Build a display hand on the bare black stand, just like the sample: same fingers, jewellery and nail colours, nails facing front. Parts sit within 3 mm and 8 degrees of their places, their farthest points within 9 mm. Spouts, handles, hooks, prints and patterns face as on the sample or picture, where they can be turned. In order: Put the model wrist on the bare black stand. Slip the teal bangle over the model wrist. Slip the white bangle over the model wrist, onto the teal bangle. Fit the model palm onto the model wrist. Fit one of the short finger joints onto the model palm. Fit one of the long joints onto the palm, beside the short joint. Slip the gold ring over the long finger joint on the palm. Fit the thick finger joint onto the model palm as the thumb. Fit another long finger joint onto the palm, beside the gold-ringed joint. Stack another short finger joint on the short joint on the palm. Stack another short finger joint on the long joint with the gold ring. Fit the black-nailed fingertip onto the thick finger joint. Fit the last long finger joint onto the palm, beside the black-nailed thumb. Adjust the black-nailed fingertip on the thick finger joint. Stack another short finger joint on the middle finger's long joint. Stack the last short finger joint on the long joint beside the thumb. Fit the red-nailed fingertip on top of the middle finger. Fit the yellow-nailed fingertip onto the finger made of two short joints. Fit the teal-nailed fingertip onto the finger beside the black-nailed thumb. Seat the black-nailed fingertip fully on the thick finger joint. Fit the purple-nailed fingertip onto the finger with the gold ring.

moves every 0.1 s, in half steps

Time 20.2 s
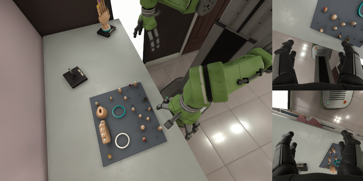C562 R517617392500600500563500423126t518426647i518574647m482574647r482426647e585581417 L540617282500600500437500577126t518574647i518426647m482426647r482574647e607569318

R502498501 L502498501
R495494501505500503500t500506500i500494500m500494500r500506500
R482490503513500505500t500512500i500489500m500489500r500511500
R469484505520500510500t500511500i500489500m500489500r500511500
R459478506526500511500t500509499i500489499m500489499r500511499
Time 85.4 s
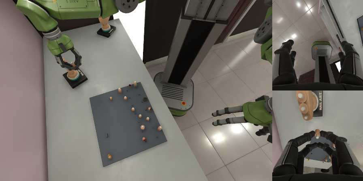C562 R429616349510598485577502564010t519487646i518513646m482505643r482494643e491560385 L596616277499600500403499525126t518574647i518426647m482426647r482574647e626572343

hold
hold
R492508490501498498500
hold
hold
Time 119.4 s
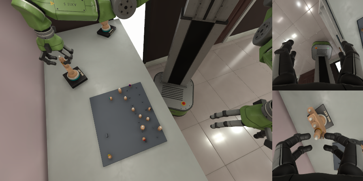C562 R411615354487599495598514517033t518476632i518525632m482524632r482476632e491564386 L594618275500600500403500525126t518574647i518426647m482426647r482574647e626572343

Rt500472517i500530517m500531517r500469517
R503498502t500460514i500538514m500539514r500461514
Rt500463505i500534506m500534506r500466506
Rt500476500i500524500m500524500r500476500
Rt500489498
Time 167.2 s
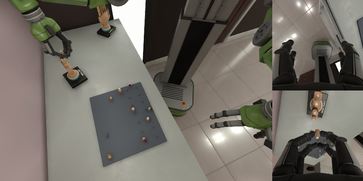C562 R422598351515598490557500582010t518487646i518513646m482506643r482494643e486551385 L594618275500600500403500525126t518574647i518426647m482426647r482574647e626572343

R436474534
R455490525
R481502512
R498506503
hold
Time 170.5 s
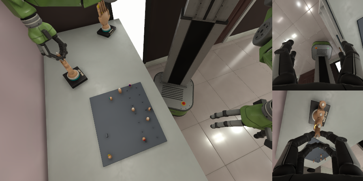C562 R414607356513599489557501582010t518487646i518513646m482506643r482494643e479549387 L594618275500600500403500525126t518574647i518426647m482426647r482574647e626572343

Ri500501500m500501500r500499500
R503500502t500498500i500501500m500502500r500498500
R503496502t500498500i500502500m500502500r500498500
R503490502t500498500i500503500m500503500r500497500
R505476503t500495500i500506500m500509501r500491501
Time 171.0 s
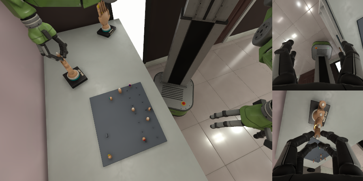C562 R414607356514599489557501582016t518484646i518516647m482509644r482491644e479549387 L594618275500600500403500525126t518574647i518426647m482426647r482574647e626572343

R509462501i500505500m500510502r500490502
R522450494501494503500m500509502r500491502
R540450487501486503500m500506502r500494502
R569474474502476501500
R591500464502470501500
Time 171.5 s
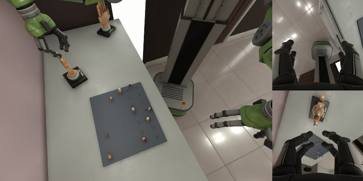C562 R421598353512599491549502587025t518480646i518521647m482520646r482480646e485550385 L594618275500600500403500525126t518574647i518426647m482426647r482574647e626572343

R604518457502466501500t500499500
R604524457502464501500m500501500r500499500
R603530459502464501500
R603532459500466500500
R601534460501466498500
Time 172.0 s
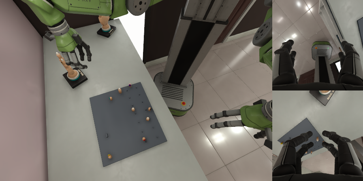C562 R448604341512599496520502598026t518479646i518521647m482521646r482479647e505560383 L594618275500600500403500525126t518574647i518426647m482426647r482574647e626572343

R601534460501466498500
R602536458501466498500
R601536460501466498500
R599536459501466498500
R598536460501466498500
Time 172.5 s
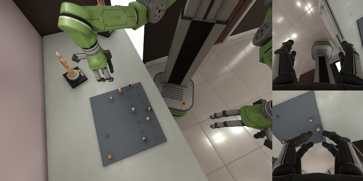C562 R473614330513599501489500599026t518479646i518521647m482521646r482479647e520568382 L594618275500600500403500525126t518574647i518426647m482426647r482574647e626572343

R598538460501466498500
R598538460501466498500
R598540460501466498500
R598540460499466497500
R597542462499466497500
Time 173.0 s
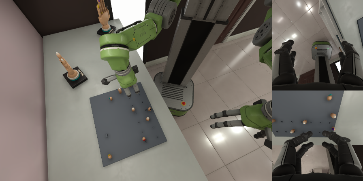C562 R499625319513599507458499591026t518479646i518521647m482521646r482479647e532574380 L594618275500600500403500525126t518574647i518426647m482426647r482574647e626572343

R595542461499466497500
R591544461500468496500
R583544466500470496500
R564540475499476497500
R542534483499484497500
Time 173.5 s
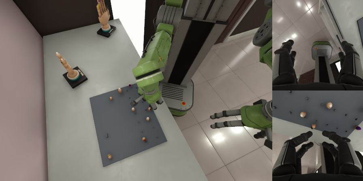C562 R521637310512599512435499576026t518479646i518521647m482521646r482479647e538578376 L594618274500600500403500525126t518574647i518426647m482426647r482574647e626572343

R520524493499492497500
R507512500
R501504503e501484503
hold
Re500488500 Le499502497
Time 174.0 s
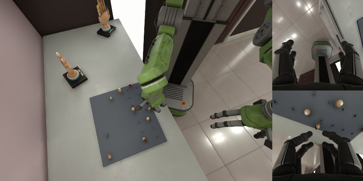C562 R523640309513598512432500573026t518479646i518521647m482521646r482479647e539578375 L594618275500600500403500525126t518574647i518426647m482426647r482574647e626572343

hold
hold
hold
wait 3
R499500502
hold
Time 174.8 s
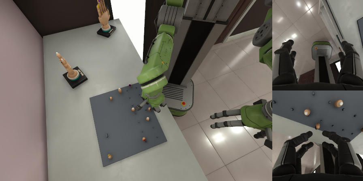C562 R523641309513598512432500573026t518479646i518521647m482521646r482479647e539577375 L594618275500600500403500525126t518574647i518426647m482426647r482574647e626572343

R499500502
hold
hold
hold
R501516503499498502500e501516498 Le498508496
R501536503
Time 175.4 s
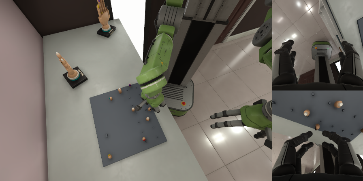C562 R523642308513599512432500573026t518479646i518521647m482521646r482479647e539578375 L594618275500600500403500525126t518574647i518426647m482426647r482574647e626573343

R501548503
R500546500
R501536503
R502516501499500502500
R501504503
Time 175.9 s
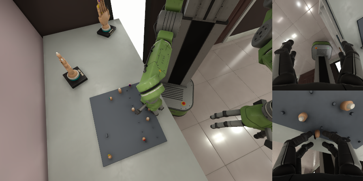C562 R523652308512599512431500573026t518479646i518521647m482521646r482479647e539582374 L594618274500600500403500525126t518574647i518426647m482426647r482574647e626573342

hold
hold
hold
hold
R502500501t500504500i500495500m500495500r500505500
hold
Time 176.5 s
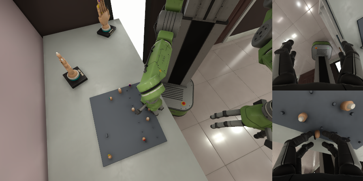C562 R523652308512599512431500573022t518481646i518519647m482519646r482481647e539582374 L594618274500600500403500525126t518574647i518426647m482426647r482574647e626573342

R502500504t500504500i500495500r500505500
Rt500504500i500495500m500495500r500505500
Rt500504500i500495500m500495500r500505500
Rt500504500i500495500r500505500
Rt500502500i500498500m500495500r500505500
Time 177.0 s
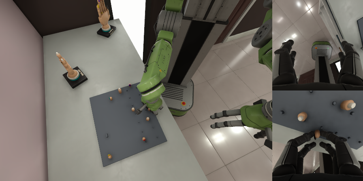C562 R523652309512599512431500573012t518486647i518513647m482512646r482488647e539582375 L594618275500600500403500525126t518574647i518426647m482426647r482574647e626573342

R502496501t500499500i500500499m500495500r500505500
R501484503500504500500m500495500r500505500
R498470503502508501500m500495500r500505500
R490466508502520504500t500502499i500498499m500499499r500501499
R485468514504532505500t500507497i500491497m500492496r500508496
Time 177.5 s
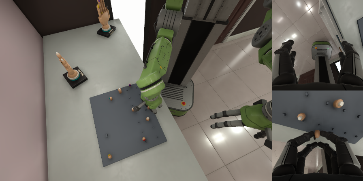C562 R522647310511599512439498579013t518485646i518514646m482507646r482493647e539581375 L594618274500600500403500525126t518574647i518426647m482426647r482574647e626573342

R479474520504538505500t500512495i500483493m500485492r500515492
R476476521506538506500t500514494i500480491m500482490r500518490
R475480522506538506500m500483491
R473478521505538508500
R475480522505538508500
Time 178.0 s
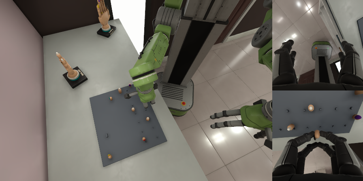C562 R515641315510599512471492595008t518487646i518511646m482505645r482495645e538581379 L594618275500600500403500525126t518574647i518426647m482426647r482574647e626573342

R475482522505538508500
R472482523504538505500
R474482524504538505500
R474482524505538508500
R472484523505536508500
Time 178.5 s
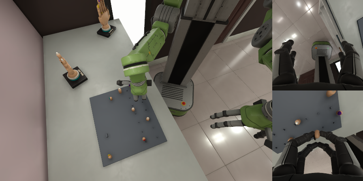C562 R508637321509599512506487599008t518487646i518511646m482505645r482495645e537581382 L594618275500600500403500525126t518574647i518426647m482426647r482574647e626573342

R472484523504536505500
R473484521503538507500
R474484524505538508500
R474484524505538508500
R472484523503538507500
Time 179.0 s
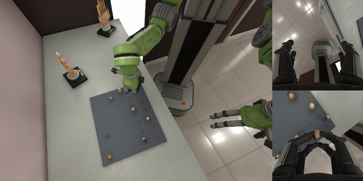C562 R500633326507599512540486590008t518487646i518511646m482505645r482495645e535580384 L594618275500600500403500525126t518574647i518426647m482426647r482574647e626573342

R472484523503538507500
R474486524503538507500
R474486524503538507500
R474486524503538507500
R472484523503538507500
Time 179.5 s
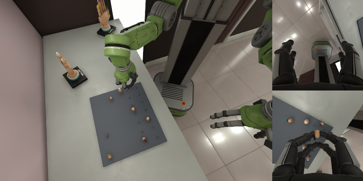C562 R492629332506599512570487570008t518487646i518511646m482505645r482495645e534580386 L594618275500600500403500525126t518574647i518426647m482426647r482574647e626573342

R472484523503538507500e492486502 Le499502497
R472486523503538507500e492486502
R474486524503538507500
R474486524503536507500
R472486523503536507500
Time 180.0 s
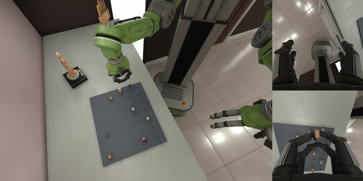C562 R485626338505599513590490542008t518487646i518511646m482505645r482495645e532578388 L594618275500600500403500525126t518574647i518426647m482426647r482574647e626573342

R472486523503538507500
R472484523503538507500
R474486524503538507500
R474486524502538508500
R474486524502538508500
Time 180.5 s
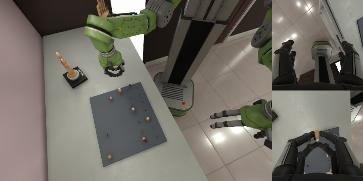C562 R477623344503599513600495508008t518487646i518511646m482505645r482495645e529577389 L594618275500600500403500525126t518574647i518426647m482426647r482574647e626574342

R474486524502538508500
R474486524501538505500
R472486523501538505500
R471486525502538508500
R474486524502538508500
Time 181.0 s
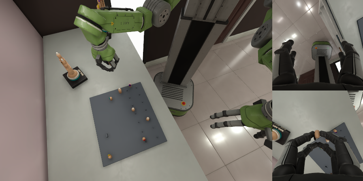C562 R469620350502599514596502473008t518487646i518511646m482505645r482495645e526577389 L594618275500600500403500525126t518574647i518426647m482426647r482574647e626573342

R474486524500538507500
R472486523500538507500
R472486523500538507500
R474486524500538507500
R474486524500538507500
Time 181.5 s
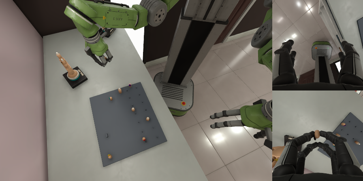C562 R462616356501599513581507441008t518487646i518511646m482505645r482495645e522576390 L594618275500600500403500525126t518574647i518426647m482426647r482574647e626573342

R474486524502536508500
R474486524500538507500
R474486524500538507500
R474486524500538507500
R474486524500538507500
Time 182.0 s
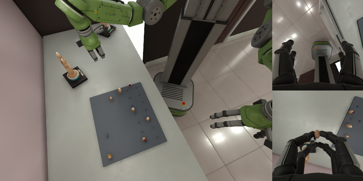C562 R454613362500599514555512417008t518487646i518511646m482505645r482495645e518575391 L594618275500600500403500525126t518574647i518426647m482426647r482574647e626573342

R472486523500538507500
R472486523500538507500
R474486524500538507500
R474488524500538507500
R474486524499538509500
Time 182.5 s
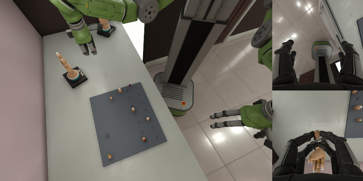C562 R446610368499599515522515404008t518487646i518511646m482505645r482495645e513573391 L594618275500600500403500525126t518574647i518426647m482426647r482574647e626574342

R474486524499536509500
R474486524499536509500
R475486522499536506500
R478488522499534506500
R484492516500524504500
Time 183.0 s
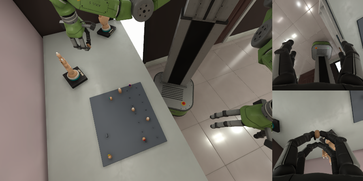C562 R439608374497599515490514402008t518487646i518511646m482505645r482495645e508572392 L594618275500600500403500525126t518574647i518426647m482426647r482574647e626574342

R492494509500512504500
Re509458505
R503496502500502500500
hold
hold
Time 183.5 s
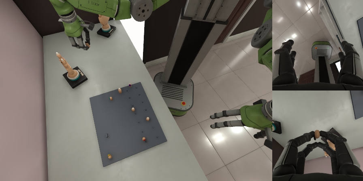C562 R438607374497599515486514402008t518487646i518511646m482505645r482495645e507572392 L594618275500600500403500525126t518574647i518426647m482426647r482574647e626574342

hold
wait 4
R504502500 L503504502
R504514500e501516498 L503516502e499516497
R503532502e500532500 L502532501e499532497
R502546501e500546500 L502546501e498544499
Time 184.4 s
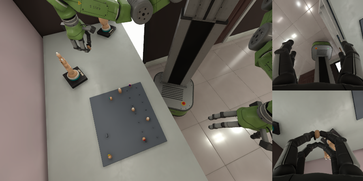C562 R438612374497599515486514402008t518487646i518511646m482505645r482495645e508575392 L594623275500600500403500525126t518574647i518426647m482426647r482574647e626577342

R502550501e498550499 L502550501e498546499
R502546501e500548500 L502548501e500546500
R503542502e500544500 L502542501e499544497
R503530502t501512496i500481491e498536499 L503530502e499540497
R503514502e498520499 L503514502e499524497
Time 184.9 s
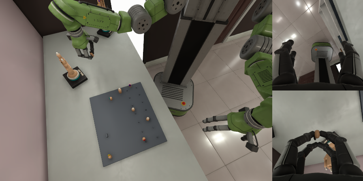C562 R438624374497599515486514402008t518487646i518511646m482505645r482495645e508587392 L594634275500600500403500525126t518574647i518426647m482426647r482574647e626589342

hold
hold
hold
hold
R490486501499510502500
R478472501500520504500
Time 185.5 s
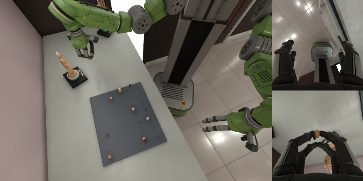C562 R438623374497599515483514402008t519487647i518511646m482505645r482495645e507587392 L594634275500600500403500525126t518574647i518426647m482426647r482574647e626590342

R466462503499530506500
R460458502498536508500
R454456503498538508500e459456490 Le499502497
R452458502499538509500e458452492 Le499504497
R450460503499538509500e455456490
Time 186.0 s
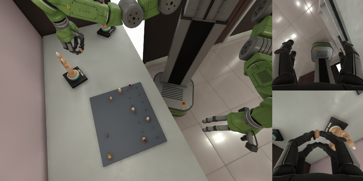C562 R426613374496599515453511412008t519487647i518511646m482505645r482495645e497576390 L594634275500600500403500525126t518574647i518426647m482426647r482574647e626590342

R448464502498538508500e452460490
R445470502497538510500e452462490
R444476504497540510500 Le498494499
R442484503497540510500
R441490502497538510500t499513494i501481491
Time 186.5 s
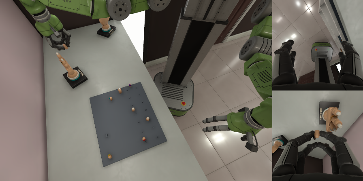C562 R410606375495599515425506435008t519487647i518511646m482505645r482495645e484567388 L594634275500600500403500525126t518574647i518426647m482426647r482574647e626590342

R443500501499536509500
R448510502499534509500
R462518501498528508500
R480520502496520507500
R493518503
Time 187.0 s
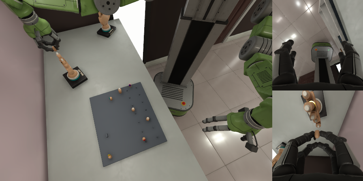C562 R398609374494599515409501458008t518487646i518511646m482505645r482495645e475561387 L594634274500600500403500525126t518574647i518426647m482426647r482574647e626590342

R501512503
R503504502
hold
hold
R503498502
hold
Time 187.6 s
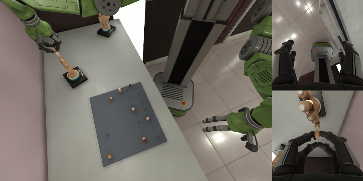C562 R398611375493599515409500458008t518487646i518511646m482505645r482495645e476562387 L594634275500600500403500525126t518574647i518426647m482426647r482574647e626590342

hold
hold
hold
R505496503
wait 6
R504510500500504500500
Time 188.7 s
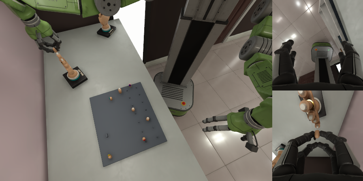C562 R398611375493599515409499459008t518487646i518511646m482505645r482495645e476562388 L594634275500600500403500525126t518574647i518426647m482426647r482574647e626590342

R504520500503506499500
R504526500503506499500
R503524499500504500500
R504524500
R503520502
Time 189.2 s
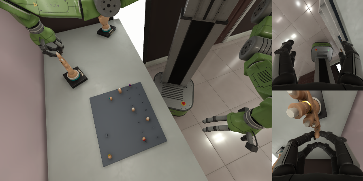C562 R398618374494598516407501462008t518487646i518511646m482505645r482495645e476563387 L594634275500600500403500525126t518574647i518426647m482426647r482574647e626590342

R503514502
R505510503
hold
hold
R503504502
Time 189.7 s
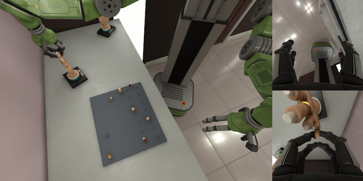C562 R398620374494599516407500462008t518487646i518511645m482505645r482495645e476563387 L594634275500600500403500525126t518574647i518426647m482426647r482574647e626590342

hold
hold
Ri501482492
R503504502
R503508502
R505510503
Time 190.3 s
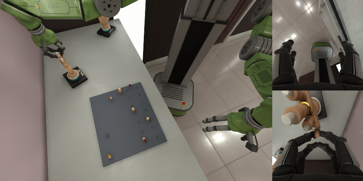C562 R398620374494599516407500462008t518487646i518511645m482505645r482495645e476563387 L594634275500600500403500525126t518574647i518426647m482426647r482574647e626590342

R505510503
R505512503
hold
hold
hold
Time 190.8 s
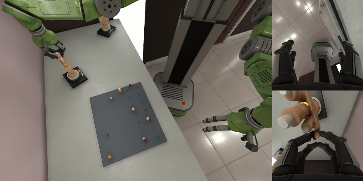C562 R398621374494599516407500462008t518487646i518511645m482505645r482495645e476564387 L594634275500600500403500525126t518574647i518426647m482426647r482574647e626590342

R503504502500490500500
R502504501500480500500
R502502501500470500500
R502502501501464498500
R502502501503466499500
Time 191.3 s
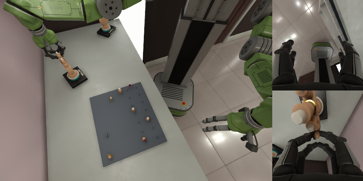C562 R397621374491599514416500445008t518487646i518511645m482505645r482495645e477566388 L594634275500600500403500525126t518574647i518426647m482426647r482574647e626590342

R502500501502474501500
hold
R503502502500494500500
R503502502500498500500
hold
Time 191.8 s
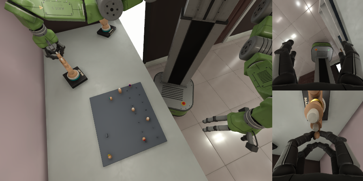C562 R397621374489599513424500435008t518487646i518511645m482505645r482495645e477567388 L594634275500600500403500525126t518574647i518426647m482426647r482574647e626590342

hold
R503500502500494500500
R503500502500490500500
R503502502500488500500
R503502502500488500500
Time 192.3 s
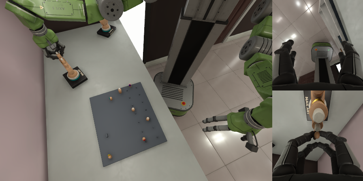C562 R397621374488599512428500430008t518487646i518511645m482505645r482495645e478568388 L594634275500600500403500525126t518574647i518426647m482426647r482574647e626590342

hold
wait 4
R503498502
hold
hold
hold
